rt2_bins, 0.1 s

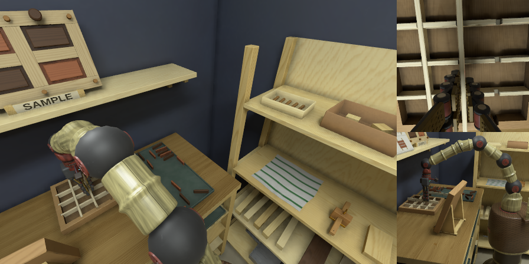R 706 -106 72, 2 -1 -100, -35 -93 0, 7. Base. Camera 20 113 771, 38 -71 -59, -88 -48 0

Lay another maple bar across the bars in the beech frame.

0 128 129 128 128 127 128 254 128 128 128
